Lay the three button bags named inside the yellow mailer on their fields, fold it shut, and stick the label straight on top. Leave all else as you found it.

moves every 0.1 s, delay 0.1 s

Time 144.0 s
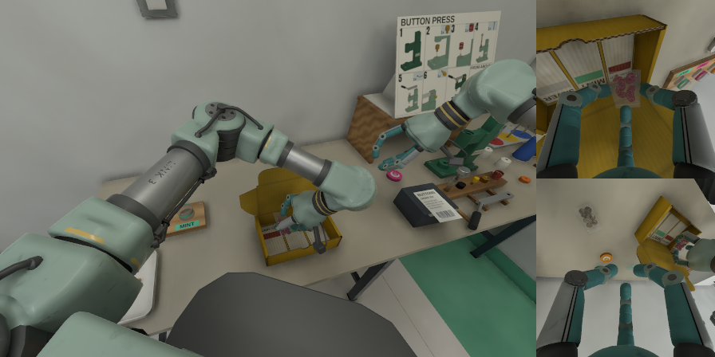C545 R577589359452586514414457473027t500478647i518511646m482511646e620548282 L512623335451583525430479432037t500530646i524483646m482490644e476553337 E516545

L489530502t500492498i492509497m501501500
L488534501t500494498i495508497m498498501
L490530501t500496499i497507498m495497502
L493522501t500497499i499506499m495497502e491527498
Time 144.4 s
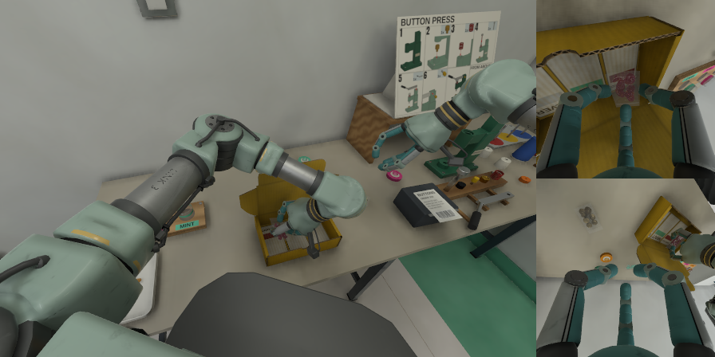C545 R577590359452586514414457473027t500478647i518511646m482511646e620548282 L509633335450583525430479432035t500529646i524483646m483490643e473563337 E516545

L495513500t500499499i499503499m499500500e494519498
L497506499t500499500i499500500m503502499
Lt500501500i500499500m502501499
Lt500502500i501499500m500500499
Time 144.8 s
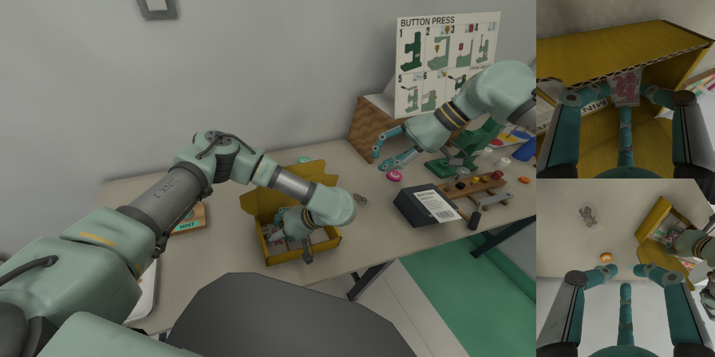C545 R577590359452586514414457473027t500478647i518511646m482511646e620548282 L507639336451583525430479432039t500530647i525483646m481489644e472568337 E516545

L499499500t500503500i503498500m497498500
Lt500507499i508496500m490494501
Lt500507499i510496500m488493502
Lt500504500i512497501m490494502
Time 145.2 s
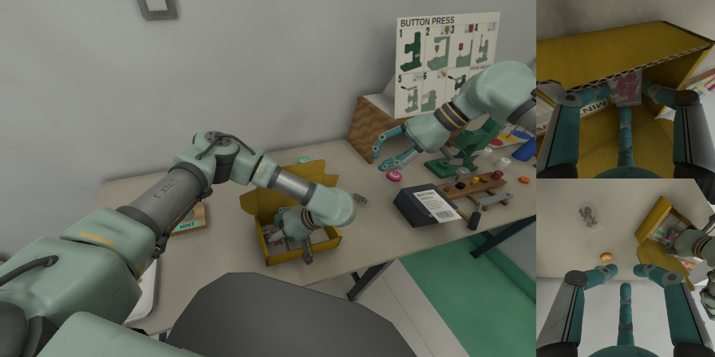C545 R577590360452586514414457473027t500478647i518511646m482511646e620548282 L507639336451583525430479432048t500537646i526482645m476486644e471568337 E516545

Lt500500501i512497502m494496502
Li512497502m495497502
L501493498t500499500i513497502m494498501
L505482497i514497502m494498501
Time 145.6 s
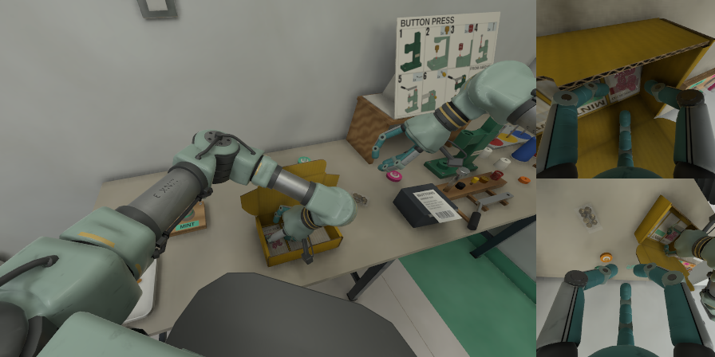C545 R577590360452586514414457473027t500478647i518511646m482511646e620548283 L507639336451583525430479432055t500538647i528481645m471482646e471568337 E516545

L506467493500498500500t500504499i517495501m490496500
L503454487501495499500t500504500i505498500m494497500e506456503
Re497502503 L492449479502491498500i496500500m498498500e499451503
L479452471503486496500i493502500m501500500
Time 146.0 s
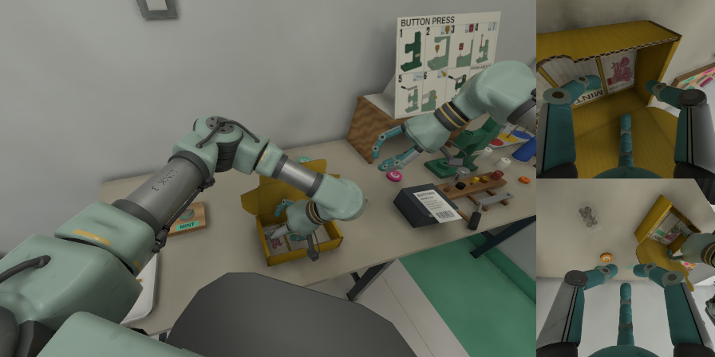C545 R576590359452586514414457473027t500478647i518511646m482511646e620548282 L509629334451583524431480430073t500541646i544477647m463479647e474558337 E516545

L467458469504482496500
L461461471504480495500i497501500
L458464478504479496500e465462502
L457465487503479495500
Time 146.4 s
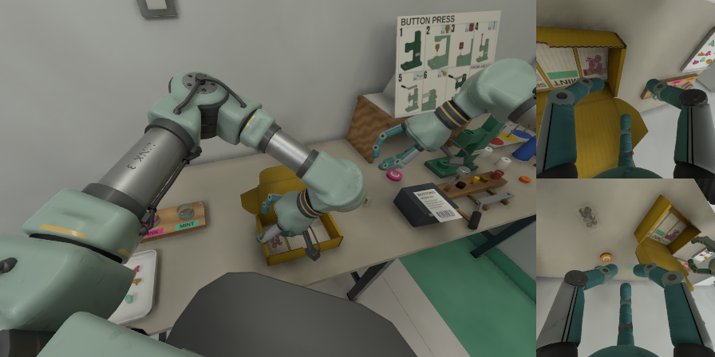C545 R576589360452586514414457473027t500478647i518511646m482511646e620547283 L500613323451585519445487418069t500542647i538479647m463479647e468539339 E516545

L457466497503478496500
L457468506503478496500
L460471514504478496500e445476493
L463475521504479496500e444484492
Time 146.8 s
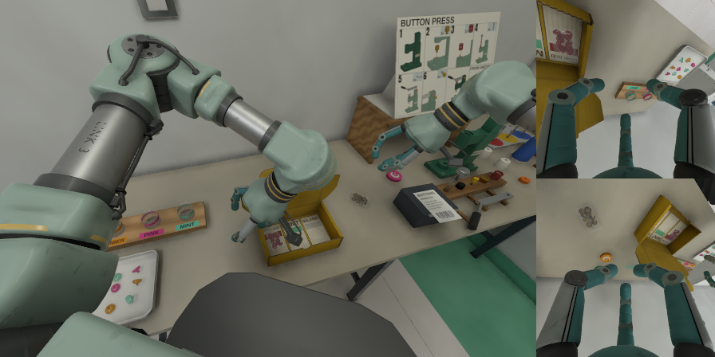C545 R577590360452586514414457473027t500478647i518511646m482511646e620548282 L485601321452587510468493405068t500542647i537479647m463479647e451526338 E516545

L467480527504479496500e450491491
L472484531504479497500e458496492
L477489535504479497500e467499493
L482494537504479497500e478504496
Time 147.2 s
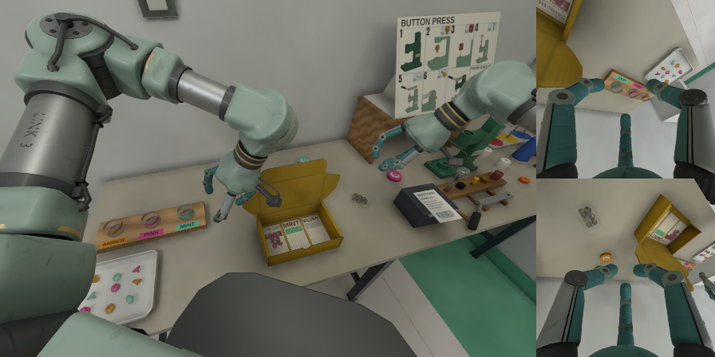C545 R577590360452586514414457473027t500478647i518511646m482511646e620548282 L472593331456590501498500400068t500542647i537479647m463479647e429521334 E516545

L488499539505479497500e486508499
L492504539505479498500
L497508539505479498500
L502511539505479498500
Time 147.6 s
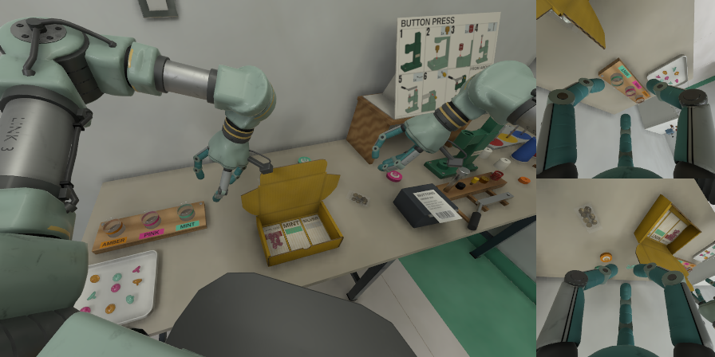C545 R577590360452586514414457473027t500478647i518511646m482511646e620548282 L468594346460591494525504403068t500542647i537479647m463479647e425524334 E516545

L507515537505479498500
L512518534505479498500
L516520529505479498500
L521521523505479498500
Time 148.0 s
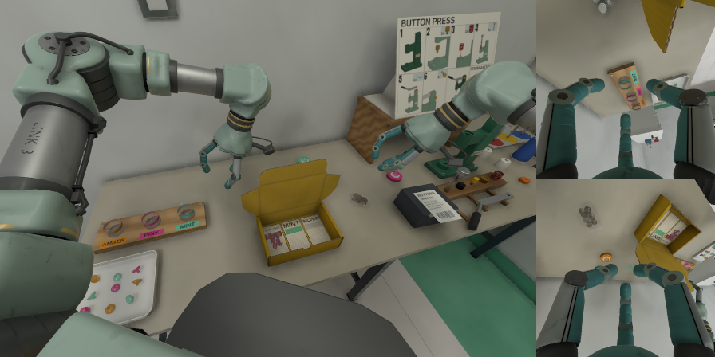C545 R577590359452587514414457473027t500478647i518511646m482511646e620548282 L470599358464592489547508412068t500542647i537479647m463479647e429527336 E516545

L525522515505479498500e527520509
L528522508506479498500e526520508
L531524501506480498500
L534525496506479498500
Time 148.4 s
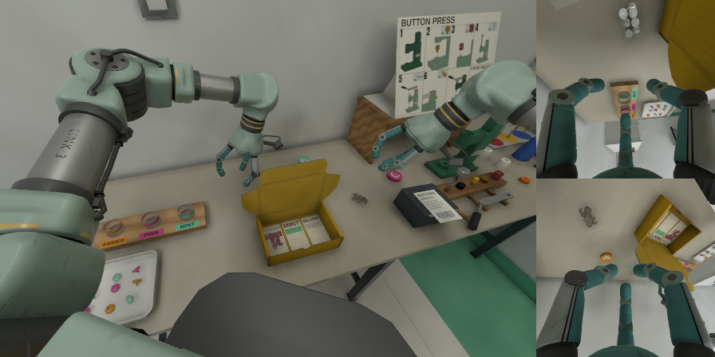C545 R577590359452587514414457473027t500478647i518511646m482511646e620548282 L480608365470594485571512431068t500542647i537479647m463479647e440535339 E516545

L531528493505482499500
L523532491504486499500
L512528493503492499500
L504517496
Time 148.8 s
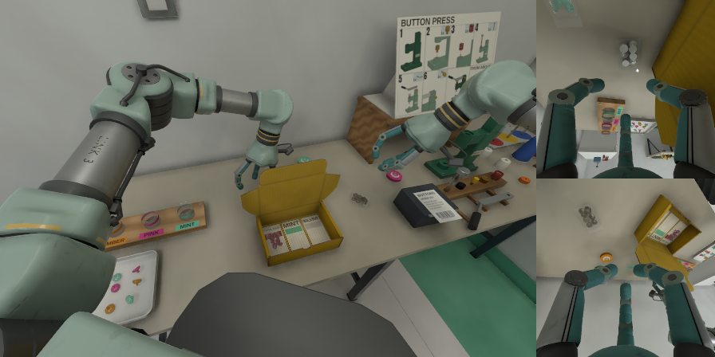C545 R577590359452586514414457473027t500478647i518511646m482511646e620548282 L490617363474595484583515447068t500542647i537479647m464479647e446539341 E516545

hold
hold
hold
hold
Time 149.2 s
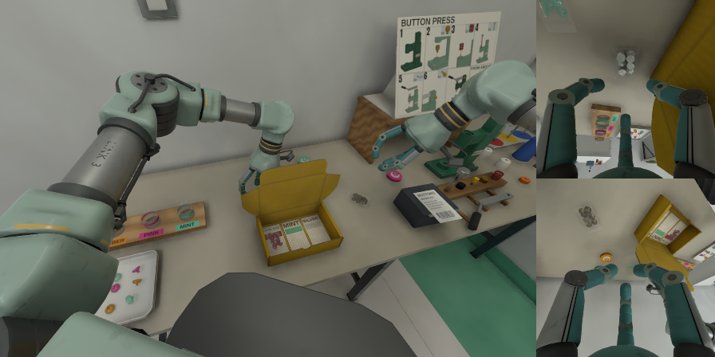C545 R577590359452586514414457473027t500478647i518511646m482511646e620548282 L492622362475596485585515450068t500542647i537479647m464479647e447542341 E516545

L498514497
L496529496
L494543495500499500500
L494544496
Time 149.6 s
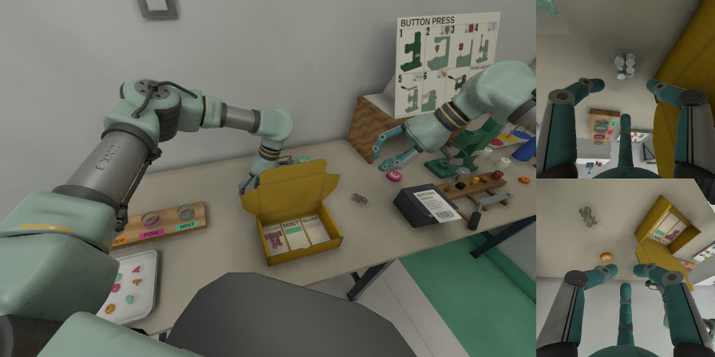C545 R577590359452586514414457473027t500478647i518511646m482511646e620548282 L491631361475596485585515450068t500542647i537479647m464479647e447547341 E516545

L494538496
L496528496t500496500i496502500m504502500
L497516497t500488500i489506500m510506500
L498507498t500488500i489506500m510506500
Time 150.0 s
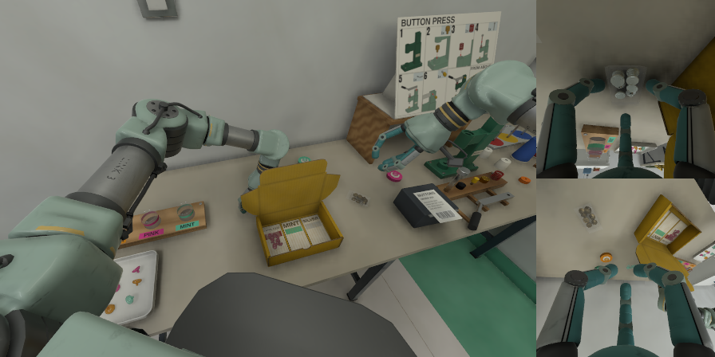C545 R577590359452586514414457473027t500478647i518511646m482511646e620548282 L490641361475596485586515450064t500540647i534479647m465480647e447554341 E516545

Lt500497499i496504499m504502499
L497503499t500495498i493506497m506504497
L497492501500501501500t500492497i490509496m509505496
L497476503500502501500i491508497
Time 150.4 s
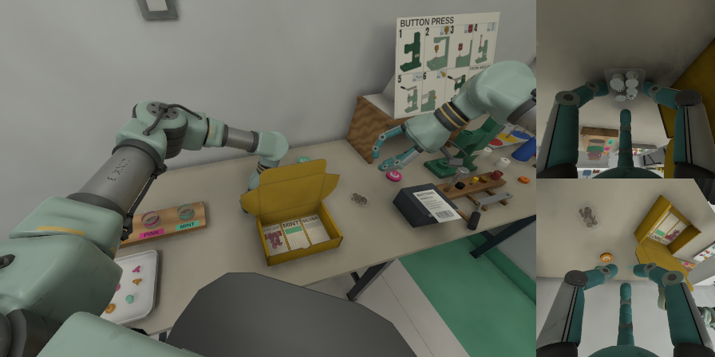C545 R577590360452586514414457473027t500478647i518511646m482511646e620548283 L490642361476596485586514450047t500533646i527482646m475485645e446555342 E516545

L500457507501505500500t500491498i492508497
L502446510502509499500
L505442511503513499500e499470498
L506441512503515499500
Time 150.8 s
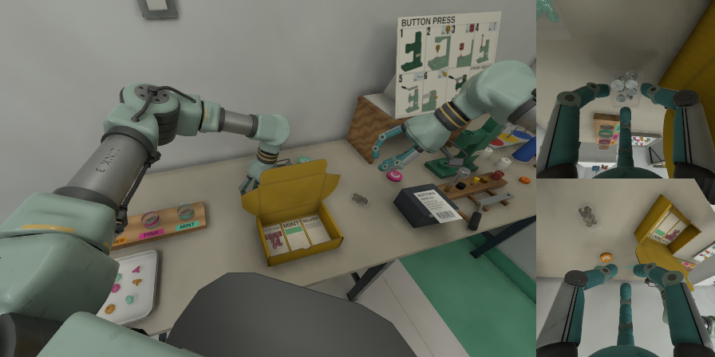C545 R577590359452586514414457473027t500478647i518511646m482511646e620548282 L490625364475596490580515442041t500531646i526482646m480488643e445544341 E516545

L507442511504516499500i493509497m502502500
L508441510504517498500
L509442506505518498500
L511442501505519499500
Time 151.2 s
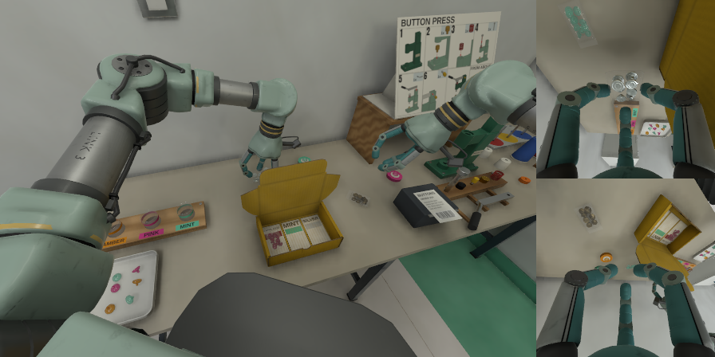C545 R577590359452586514414457473027t500478647i518511646m482511646e620548282 L493607368476597499569516429040t500531646i525483646m480488644e445535340 E516545

L513445495505520499500
L515449490505521499500
L516456485506521499500e502480494
L517462480506520499500
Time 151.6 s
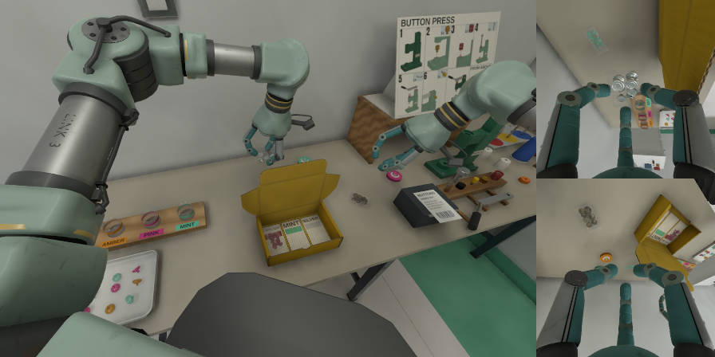C545 R577590359452586514414457473027t500478647i518511646m482511646e620548282 L499586366479597513546521414040t500531646i525483646m480488644e444521336 E516545

L518468475507520499500i494509498m502502499
L520474471507520499500
L521482468507520499500
L521489467507520499500
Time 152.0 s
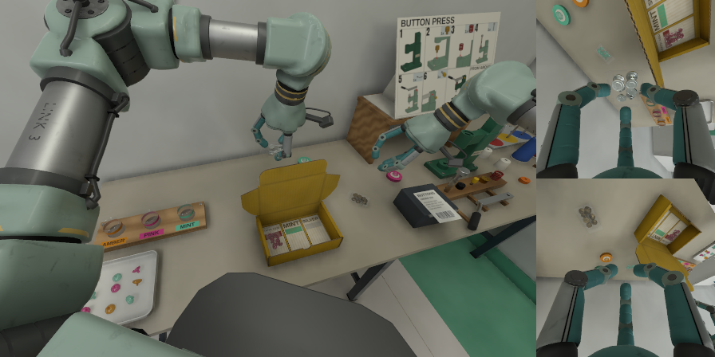C545 R577590359452586514414457473027t500478647i518511646m482511646e620548282 L506576357485595526524529407040t500531646i526484646m480489644e445514334 E516545

L520497466507520499500
L520503467507520499500e512505502
L519510469507520500500e512512505
L518517472506520500500
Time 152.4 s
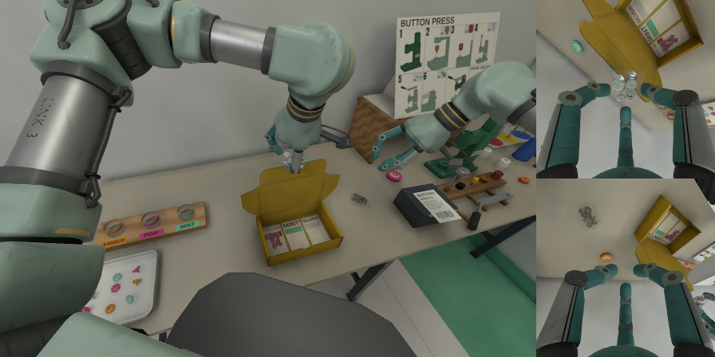C545 R577590360452586514414457473027t500478647i518511646m482511646e620548282 L514577346494593537500537407040t500531646i526484646m480489644e449514334 E516545

L517524476506520499500i494510497m502502499
L516529479507520499500
L515536483507520499500
L514541487507520499500e511546513
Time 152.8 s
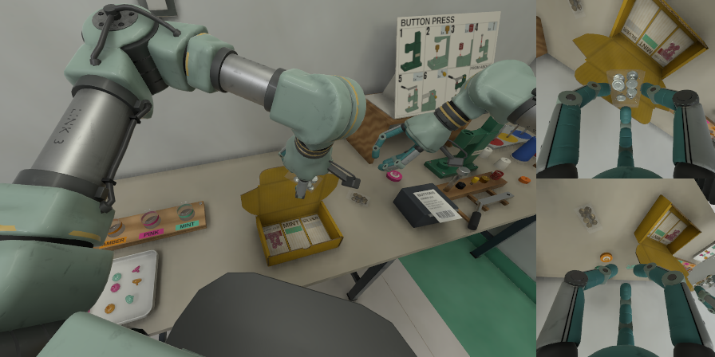C545 R577590360452586514414457473027t500478647i518511646m482511646e620548283 L521587339505589546477545414040t500531646i526484646m481489643e454522337 E516545

L512546492507520499500e505556514
L511550495507521499500e501563512
L510554499507520499500e496568509
Re498501503 L509555501507519499500e492572505
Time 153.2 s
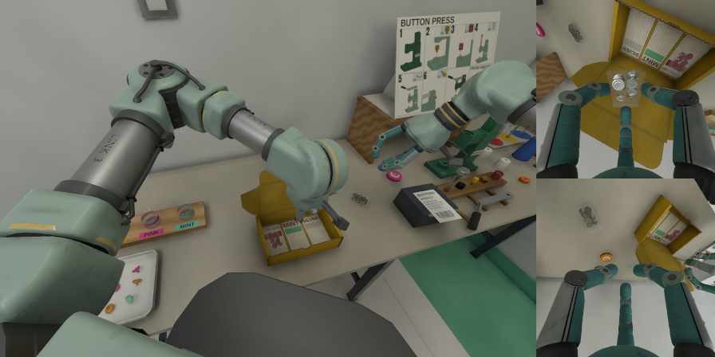C545 R577590360452586514414457473027t500478647i518511646m482511646e620548282 L526605337518585550457552427040t500531646i526485646m481489643e455543341 E516545

L508551503506516499500
L507544503504512499500
L504528503502507499500
hold
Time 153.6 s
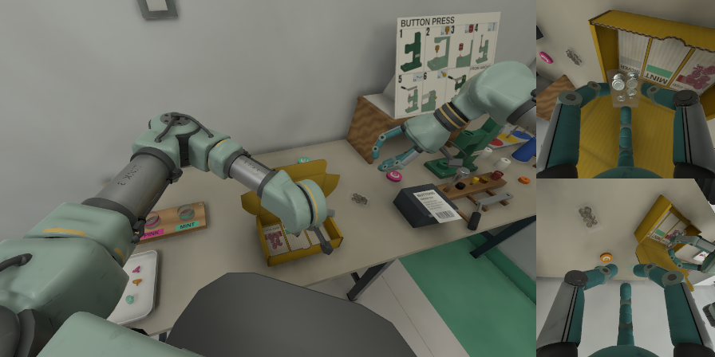C545 R577590359452586514414457473027t500478647i518511646m482511646e620548282 L529622338526582551446556437040t500531646i526485646m481489643e453563341 E516545

hold
hold
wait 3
L499498499
L499498499501500500500
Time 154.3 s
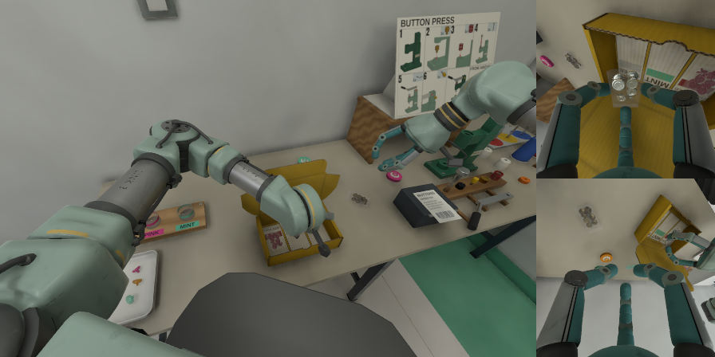C545 R577590360452586514414457473027t500478647i518511646m482511646e620548282 L529623338527582551446557438040t500531646i526485646m481489643e452564341 E516545

Lm501503499
L499498499
hold
hold
L502512503
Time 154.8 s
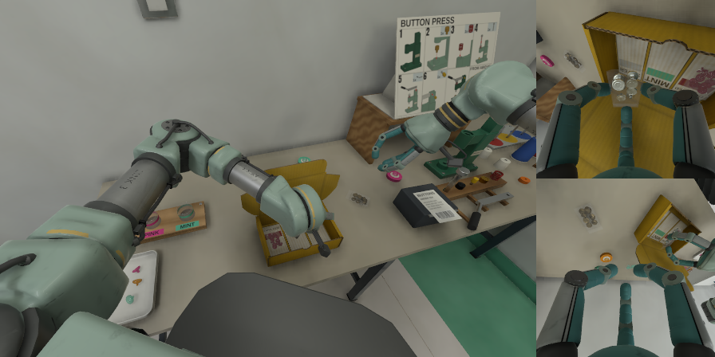C545 R577590360452586514414457473027t500478647i518511646m482511646e620548282 L529622339527581551446557438040t500531646i526485646m481491643e452564341 E516545

L505526506
L507535507
L506534506m501500500
L504527504
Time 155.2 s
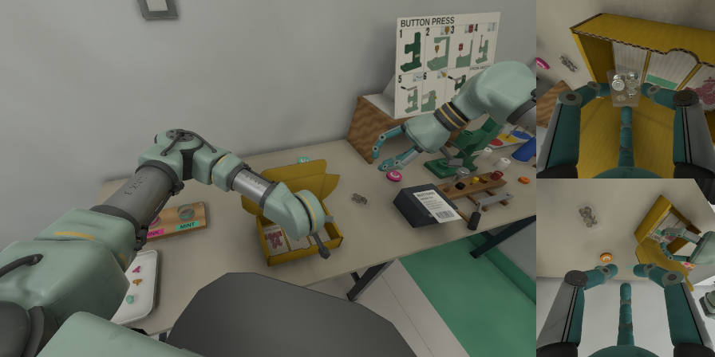C545 R577590360452586514414457473027t500478647i518511646m482511646e620548282 L531630341527581551446557438040t500531646i526485646m481491643e453570339 E516545

L502519502t500495499i495507498
L501509500t500498500i498502500
Lt500501500i501500500m499500500
Lt500502500i502499500m498499500
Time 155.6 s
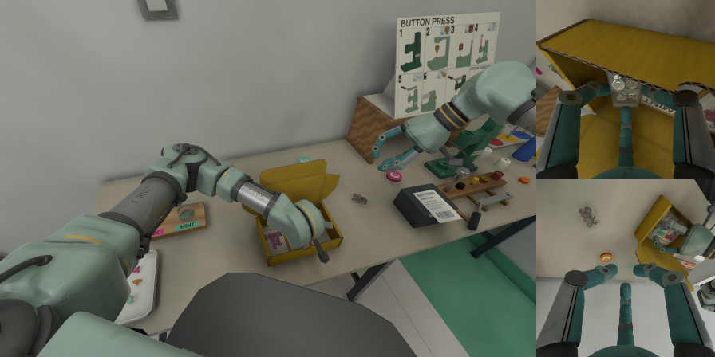C545 R577590359452586514414457473027t500478647i518511646m482511646e620548282 L533638342527581552446557438041t500532646i527484647m481490643e453577338 E516545

Lt500503499i503499499m496498500
Lt500505500i503499499m496498500
Lt500507501i504499500m491494502
Lt500508501i503499500m491494502
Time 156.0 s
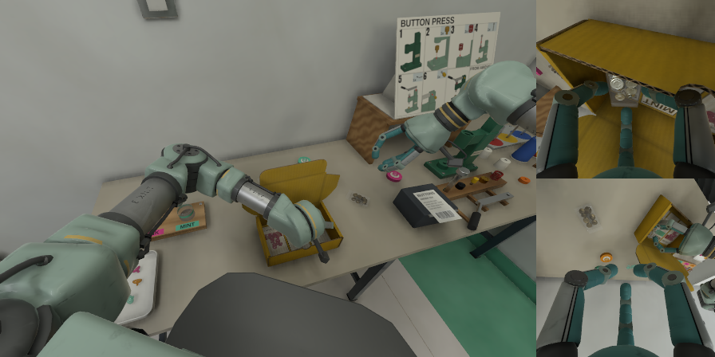C545 R577590360452586514414457473027t500478647i518511646m482511646e620548282 L533638342527581552446557438047t500533645i531482646m477488643e453577338 E516545

Lt500509502m493494503
Lt500510502m496496502
L498499499t500510502
L496489496t500510502m498499500
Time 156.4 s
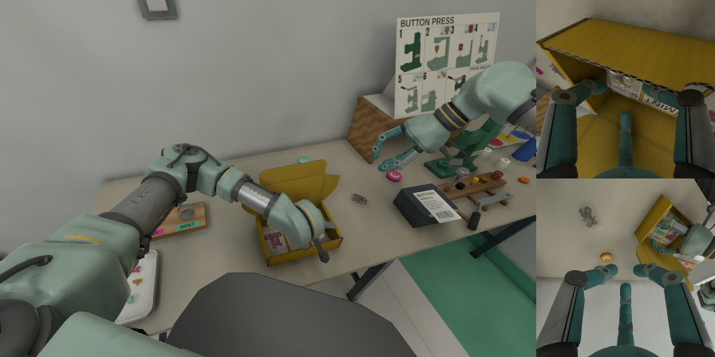C545 R577590360452586514414457473027t500478647i518511646m482511646e620548283 L533638342527581552446557438057t500536646i533481646m469482646e453576338 E516545

L492476493500501500500t500514501i503498500m495498500
L490458489500503501500t500513501i504497501m496498500
L490446485501505502500t500499500i503498500m497498500
L493440482502508504500t500493499
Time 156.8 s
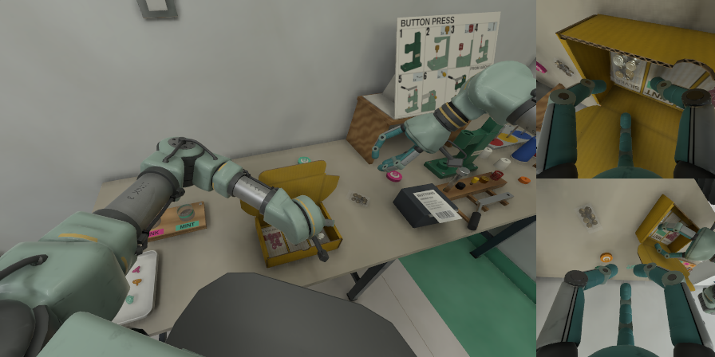C545 R577590360452586514414457473027t500478647i518511646m482511646e620548282 L531631340528582551445557439071t500549647i535480646m465480646e452571339 E516545

L495439481502512506500
L497439483502515507500
L496438488502517507500
L493438498503518508500
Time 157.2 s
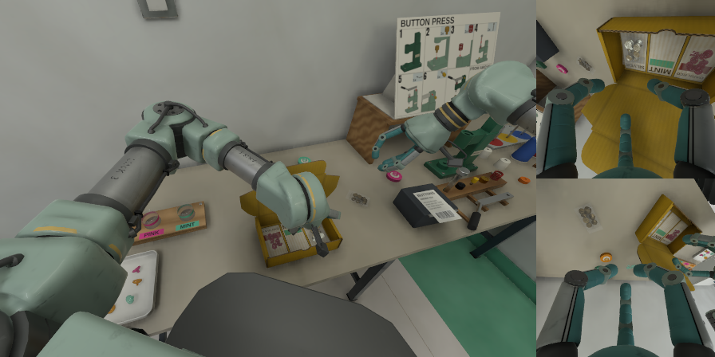C545 R577590360452586514414457473027t500478647i518511646m482511646e620548282 L529609334529582549434554448068t500543646i536479646m464479646e453552341 E516545

L490439508503519508500
L487443519502520508500
L484449528502520508500
L481458537502521508500e460502496
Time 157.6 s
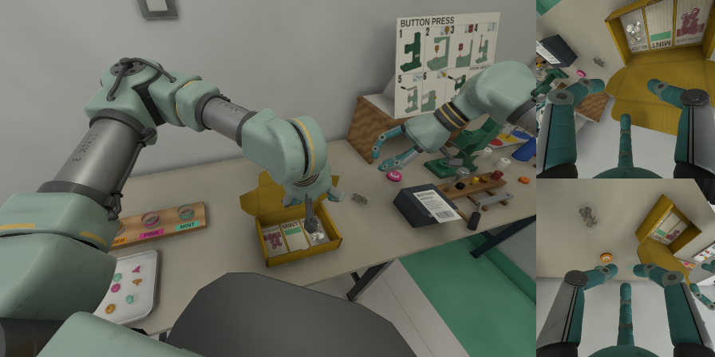C545 R577590360452586514414457473027t500478647i518511646m482511646e620548283 L525586337532584543417547470068t500543646i536479646m464479646e441533340 E516545

L479468543502521507500e463511496
L478481547502521507500e467523498
L477493549503521507500e473525498
L477506549503521506500e479533499
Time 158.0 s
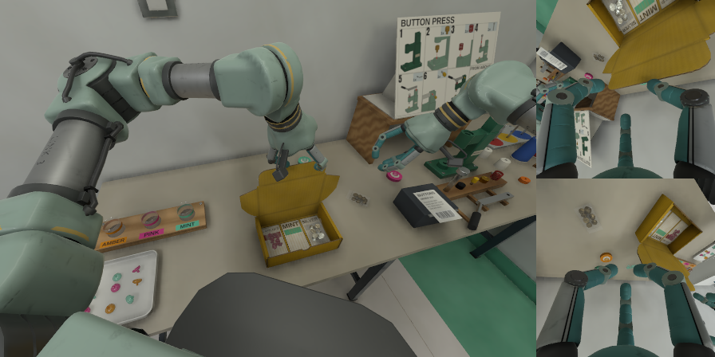C545 R577590360452586514414457473027t500478647i518511646m482511646e620548282 L520575350535586537409541491068t500543646i536479646m464479646e431536338 E516545

L477518549504521506500
L478528547503520506500
L479535545503519505500
L480540542503518505500
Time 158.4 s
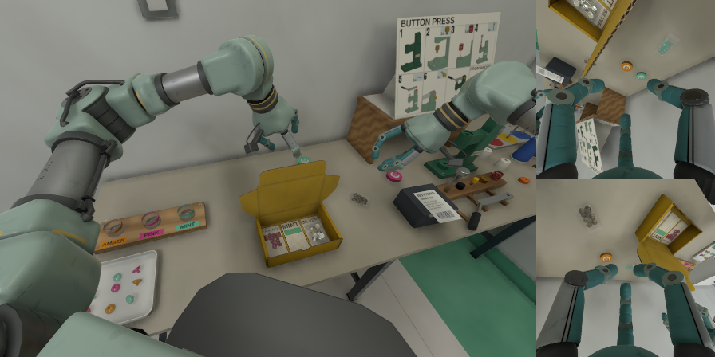C545 R577590359452587514414457473027t500478647i518511646m482511646e620548282 L512581368537588530407533516068t500543646i536479646m464479646e423548338 E516545

L481544539504518505500
L482545536503517504500
L483547535503517504500
L485548533503516504500
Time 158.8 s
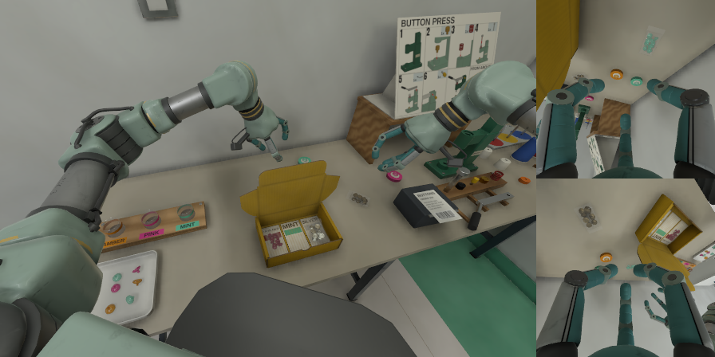C545 R577590359452587514414457473027t500478647i518511646m482511646e620548282 L504599384538589524412527540068t500543646i536479646m464479646e422564336 E516545

L487549530503515504500
L492546523502511503500
L497540516502507502500
L499526508
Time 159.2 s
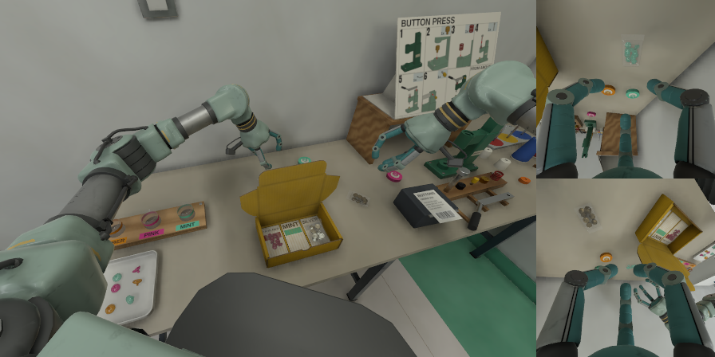C545 R577590359452587514414457473027t500478647i518511646m482511646e620548282 L500617395538591519419522555068t500543646i536479646m464479646e427573336 E516545

hold
hold
hold
hold
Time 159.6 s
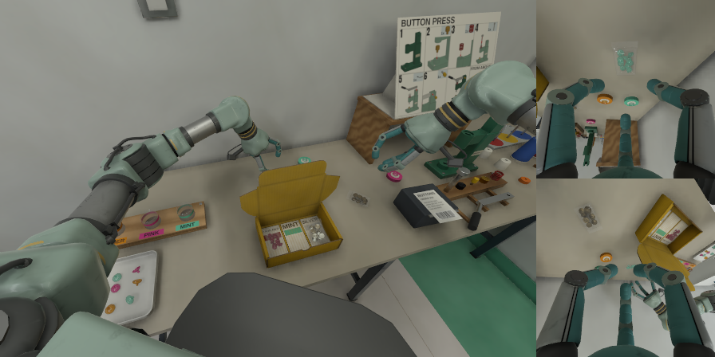C545 R577590359452587514414457473027t500478647i518511646m482511646e620548282 L500622396538591519420521556068t500543646i536479646m464479646e427575335 E516545

L503513501
L507529504
L510543505
L510544505
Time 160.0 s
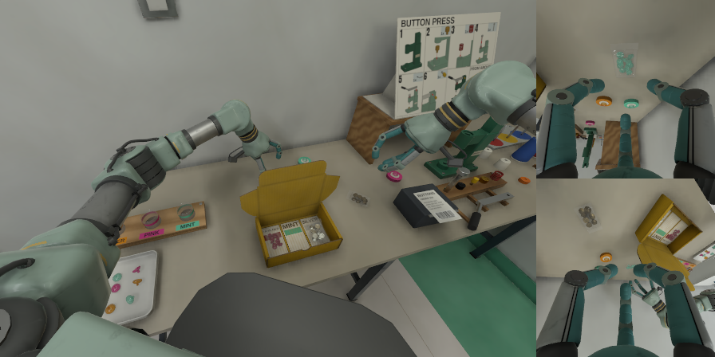C545 R577590359452587514414457473027t500478647i518511646m482511646e620548282 L501626397537591519420521556068t500543646i536479646m464479646e429577335 E516545

L507537503
L505527501t500496500i497502500m503502500
L503515500t500489500i490506500m510506500
L501507500t500489500i490506500m510506500
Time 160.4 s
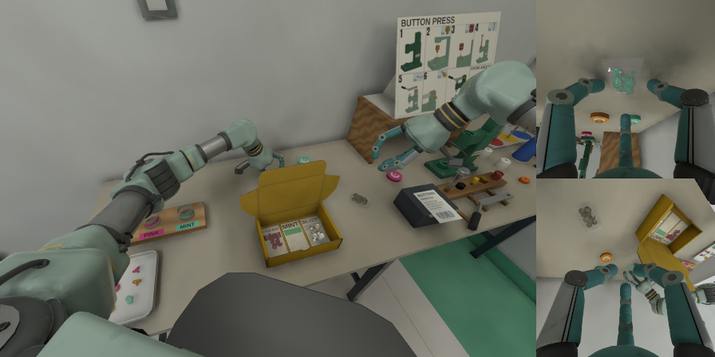C545 R577590359452587514414457473027t500478647i518511646m482511646e620548282 L504641399538591519420521556064t500540646i535480646m465480646e436585334 E516545

Lt500499500i499501500m502501500
L500501498t500497500i496503499m505503499
L500490497t500494499i492506497m508505497
L501474495499499500500t500493498i490507497m510506496
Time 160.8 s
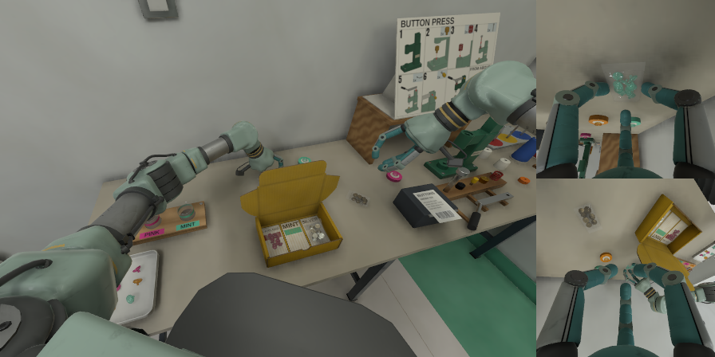C545 R577590360452586514414457473027t500478647i518511646m482511646e620548283 L504642400537591520420521556048t500533646i528483646m473485646e436585334 E516545

L502455490499495500500t500491498i490507497m508505497
L503443484499492500500t500491498i492508498m505503499
L504439479499489500500t500491498i493509498
L506439476499488501500i494510497
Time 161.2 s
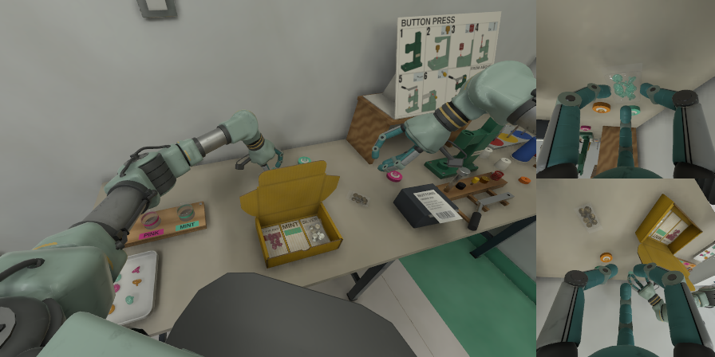C545 R577590359452586514414457473027t500478647i518511646m482511646e620548282 L505626396536591521416521550037t500530646i524483646m483490643e431577336 E516545

L507441474499487501500
L507442473499487501500
L507443471499486501500
L508444469498485501500
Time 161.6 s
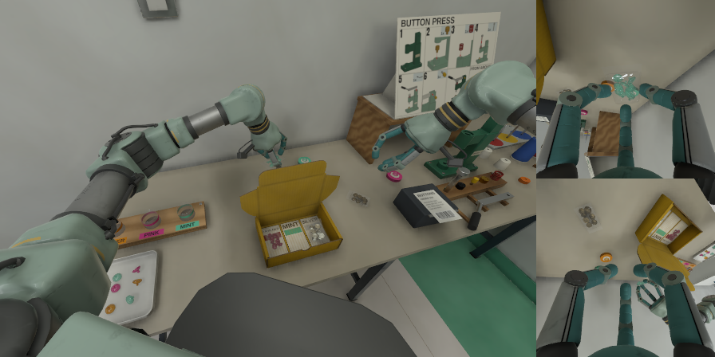C545 R577590359452586514414457473027t500478647i518511646m482511646e620548282 L507608388532591526410521538035t500529646i524483646m484491643e429567337 E516545

L509446465498484500500
L510448462499484500500
L511453458499483501500
L512458454499482501500i494510497
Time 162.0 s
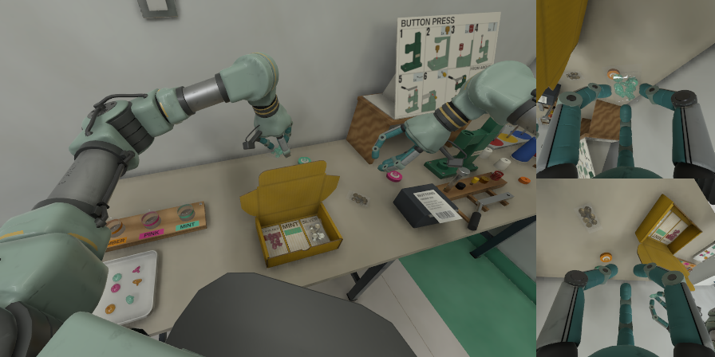C545 R577590359452586514414457473027t500478647i518511646m482511646e620548282 L511586375525592531404520517035t500529646i524484646m484491643e430547339 E516545

L514466448499481500500
L515475445500480500500
L515488444500479500500
L514502446500478501500
